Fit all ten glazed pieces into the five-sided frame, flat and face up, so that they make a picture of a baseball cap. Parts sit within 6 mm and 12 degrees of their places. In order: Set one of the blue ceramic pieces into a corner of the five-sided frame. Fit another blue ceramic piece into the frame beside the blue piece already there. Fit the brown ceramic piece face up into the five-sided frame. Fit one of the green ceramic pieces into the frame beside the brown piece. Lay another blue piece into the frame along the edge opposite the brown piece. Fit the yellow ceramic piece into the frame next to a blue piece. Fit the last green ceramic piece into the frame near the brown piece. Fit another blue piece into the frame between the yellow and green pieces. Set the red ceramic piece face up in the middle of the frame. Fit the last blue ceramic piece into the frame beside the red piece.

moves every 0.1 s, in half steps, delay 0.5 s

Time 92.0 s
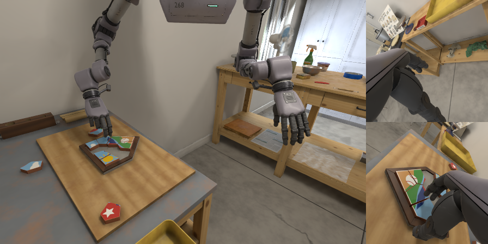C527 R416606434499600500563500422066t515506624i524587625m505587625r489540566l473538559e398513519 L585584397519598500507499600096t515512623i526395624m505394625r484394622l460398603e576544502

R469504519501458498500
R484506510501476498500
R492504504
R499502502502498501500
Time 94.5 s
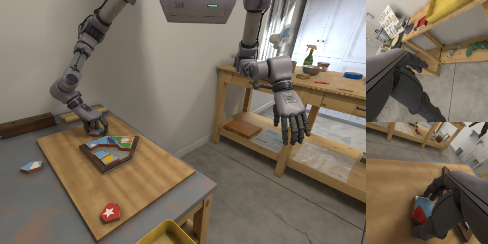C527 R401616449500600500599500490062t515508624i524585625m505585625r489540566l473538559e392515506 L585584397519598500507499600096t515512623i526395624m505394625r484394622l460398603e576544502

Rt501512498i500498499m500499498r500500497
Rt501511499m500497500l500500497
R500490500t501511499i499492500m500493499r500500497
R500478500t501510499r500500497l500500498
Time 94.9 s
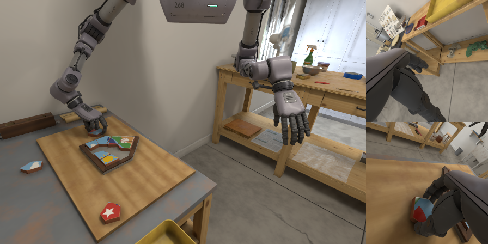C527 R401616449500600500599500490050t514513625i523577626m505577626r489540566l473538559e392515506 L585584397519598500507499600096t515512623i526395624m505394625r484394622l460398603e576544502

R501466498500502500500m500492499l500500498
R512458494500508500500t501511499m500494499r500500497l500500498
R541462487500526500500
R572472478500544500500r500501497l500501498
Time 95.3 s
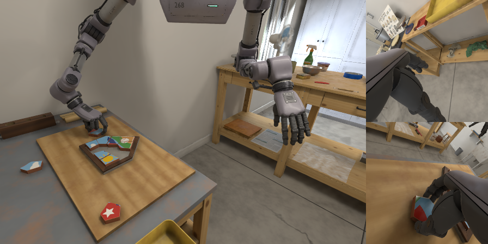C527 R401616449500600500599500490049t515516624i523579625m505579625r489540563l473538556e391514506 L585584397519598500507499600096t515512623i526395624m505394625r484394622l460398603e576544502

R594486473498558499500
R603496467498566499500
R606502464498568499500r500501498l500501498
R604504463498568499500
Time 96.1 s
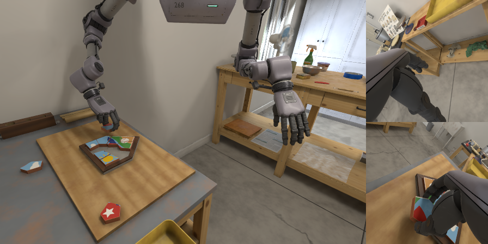C527 R426606440500600501579500438049t515514624i523578626m505578625r488542557l473539552e401515521 L585584398519598500507499600096t515512623i526395624m505394625r484394622l460398603e576544502

hold
hold
hold
hold
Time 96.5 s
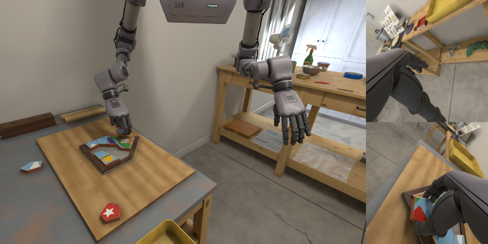C527 R438607436501600500558500419049t515514624i523578626m505578625r488542556l472540551e426528529 L586584397519598500507499600096t515512623i526395624m505394625r484394622l460398603e576544502

B499499503
B499495513
B498490528
B498485543
B497480554
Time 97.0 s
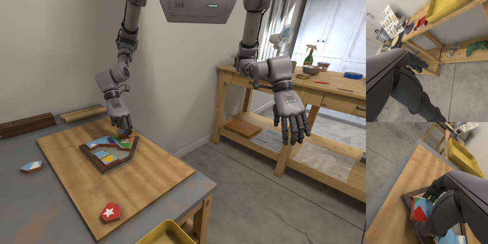C527 R438607436500600500558500419049t515514624i523578626m505578625r488542556l472540551e426528528 L585584397519598500507499600096t515512623i526395624m505394625r484394622l460398603e576544502

B497476564
B496474570
B496473573
B497473573
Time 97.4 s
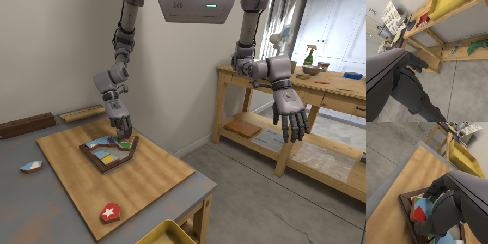C527 R438607431500600500564500424049t515514624i523578626m505578625r488542556l472540551e419528523 L588584404519598501499499600096t515512623i526395624m505394625r484394622l460398603e571544507

B497474569
B497477563
Rt500512499i500494499r500501500l500501500 B497480554
B498485542
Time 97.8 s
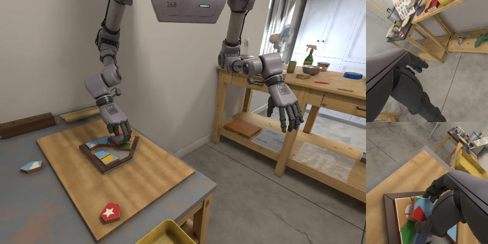C527 R439607421500600501577500436049t515514624i523578626m505578625r488542556l472540551e406528510 L591584421518598504482499598096t515512623i526395624m505394625r484394622l460398603e559544518

B498489529
B499495514
hold
hold
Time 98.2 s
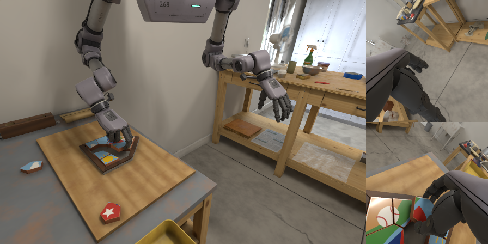C527 R441607409500600501588500453049t515514624i523578626m505578625r488542556l472540551e391528489 L591584440517598508462499593096t515512623i526395624m505394625r484394622l460398603e539544529

hold
hold
hold
R496508502500502500500
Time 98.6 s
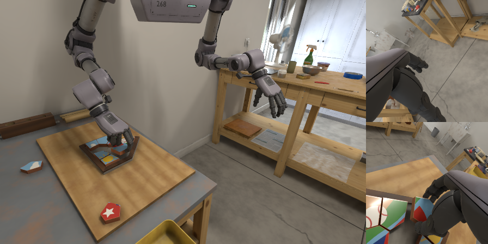C527 R443607405500600501591500460048t514514625i523578625m505578625r488543556l472540551e386528479 L590584446517598509455499590096t515512623i526395624m505394625r484394622l460398603e529544532

R493516505500504500500
R493514505
R496506502
R497502500
hold
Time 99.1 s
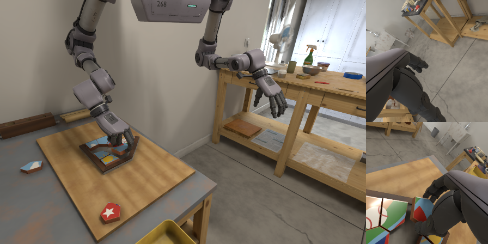C527 R443607405500600501591500459048t514514625i523578625m505578625r488543556l472540551e386528479 L590584446517598509456499590096t515512623i526395624m505394625r484394622l460398603e529544532

hold
hold
R500500500
R500504500
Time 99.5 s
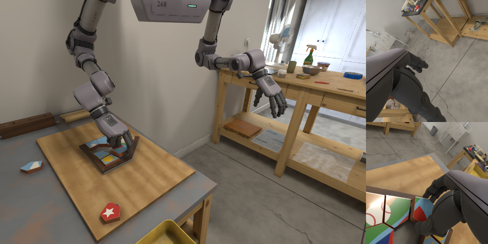C527 R442609406500600501591500458048t514514625i523578625m505578625r488543556l472540551e387528480 L590584446517598509456499590096t515512623i526395624m505394625r484394622l460398603e529544532

R500508500
R501510498t502512498
R501510498
R500512500
R500510500
R503506500500502500500
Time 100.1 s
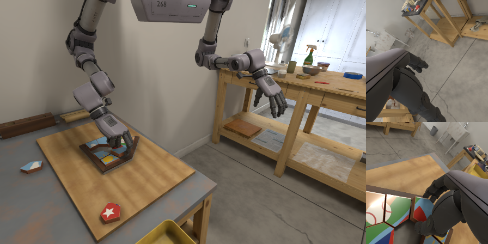C527 R442610406500600501591500458048t514514625i523578625m505578625r488543556l472540551e387528480 L590584446517598509456499590096t515512623i526395624m505394625r484394622l460398603e529544532

hold
R502500501500502500500
R500500500500500500500
hold
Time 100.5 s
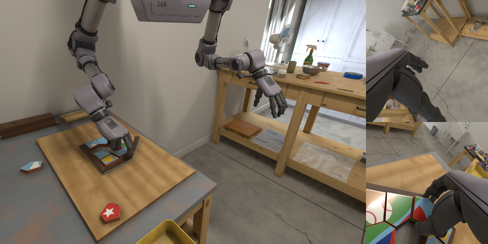C527 R442612406500600501591500458048t515515624i523578625m505578625r488543556l472540551e388529480 L590584446517598509456499590096t515512623i526395624m505394625r484394622l460398603e529544532

hold
hold
hold
hold
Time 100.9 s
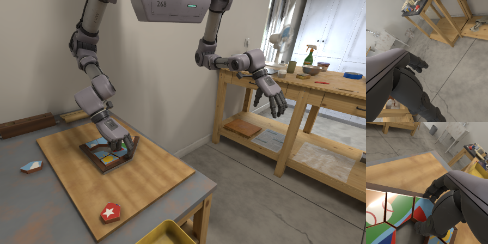C527 R442613406500600501590500457048t515514624i523578625m505578625r488543556l472540551e390530480 L590584446517598509456499590096t515512623i526395624m505394625r484394622l460398603e529544532

Rt501507500i500497500m500497500
Rt500501500i500499500m500499500
Rt500499500i500501500m500501500
hold
Rt500499500i500501500m500502500
Ri500501500
Rt500498500i500503500m500503500
Ri500502500m500503500
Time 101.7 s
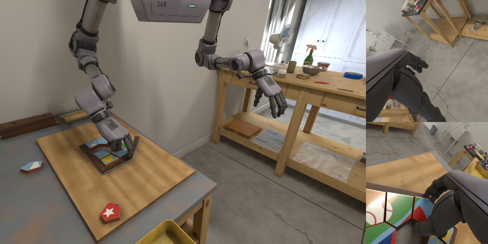C527 R442613406500600501590500457050t515513624i523578626m505578625r488543556l472540551e389530480 L590584446517598509456499590096t515512623i526395624m505394625r484394622l460398603e529544532

R500496500t500499500
R500488500m500501500
R500480500500502500500t500501500r500498504l500499503
R501470498500504500500r500497506l500499504
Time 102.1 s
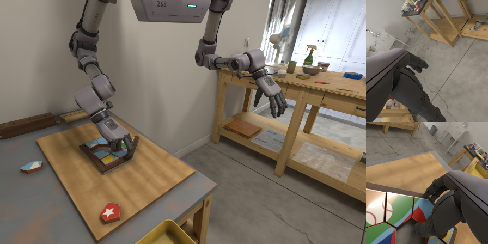C527 R442613406500600501590500457053t515512624i523580625m505580625r488543556l472540551e389530480 L590584446517598509456499590096t515512623i526395624m505394625r484394622l460398603e529544532

R502468488500514500500r500498507l500499504
R504476473500532500500r500499506l500499504
R509488456500552500500r500500504l500499504
R512496443500568500500r500500503l500499503
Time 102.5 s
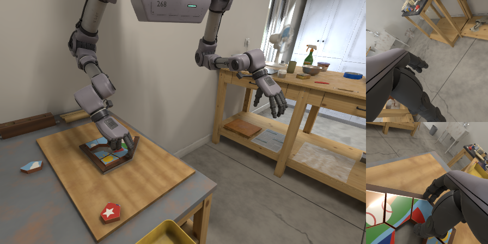C527 R442611406500600501590500456056t515511624i524581625m505582625r488543556l472540552e388529480 L590584446517598509456499590096t515512623i526395624m505394625r484394622l460398603e529544532

R514500434499578502500l500499502
R514500432499582502500
R515500430499582502500
R514500432499582502500
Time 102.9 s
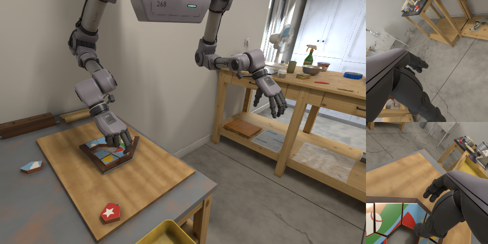C527 R443606402500600501582500442056t515511624i524581625m505582625r489540564l473539556e388528482 L590584446517598509456499590096t515512623i526395624m505394625r484394622l460398603e529544532

R514500432499582502500
R514502432499582502500
R515500430499582502500
R515500430500584503500
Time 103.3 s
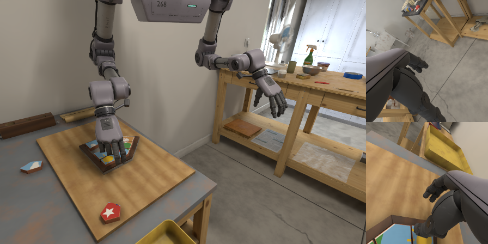C527 R446606386501600501529501404055t515511624i524581625m505582625r489540566l473538559e413541484 L590584446517598509456499590096t515512623i526395624m505394625r484394622l460398603e529544532

R514500432500582503500
R515500430500582503500
R514500432500580503500
R514500434499580502500
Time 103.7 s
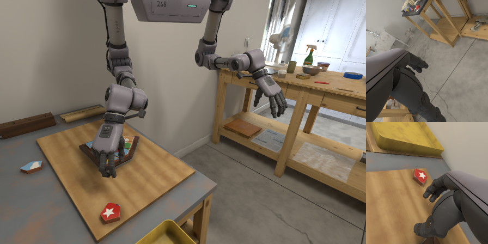C527 R448606373501600500477501403055t515511624i524581625m505582625r489540566l473538559e428547477 L590584446517598509456499590096t515512623i526395624m505394625r484394622l460398603e529544532

R511502442500568500500
R507502459502548501500
R504502475502530501500
R502502491
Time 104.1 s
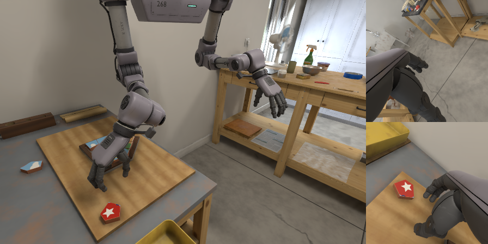C527 R451606357500600500420500440055t515511624i524581625m505582625r489540566l473538559e447552450 L590584446517598509456499590096t515512623i526395624m505394625r484394622l460398603e529544532

R500502497500502500500
R500500500
R500500500500500500500
R500502497t500498500i500503500m500502500
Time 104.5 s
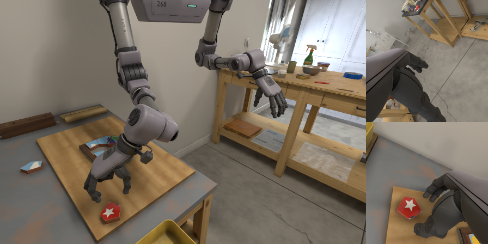C527 R453606348500600500404500472055t515511624i524581625m505582625r489540566l473538559e453550434 L590584446517598509456499590096t515512623i526395624m505394625r484394622l460398603e529544532

R500510487
R500516477
R500524474
R499528479
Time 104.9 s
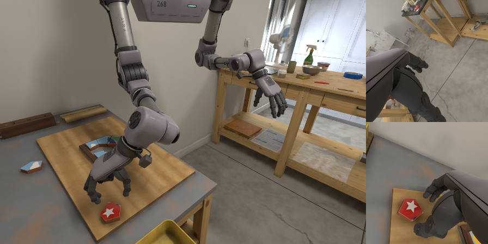C527 R453607347500600500403500475055t515511624i524581625m505582625r489540566l473538559e454549431 L590584446517598509456499590096t515512623i526395624m505394625r484394622l460398603e529544532

R500530490
R500526497
R499520502
R500510500
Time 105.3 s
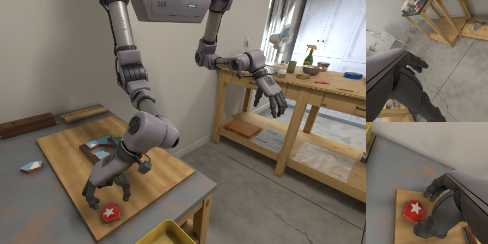C527 R453610343500600500403500475059t515510624i524584625m505584625r489540566l473538559e454548427 L590584446517598509456499590096t515512623i526395624m505394625r484394622l460398603e529544532

R500504500
hold
hold
Rt500503500i500498500m500497500
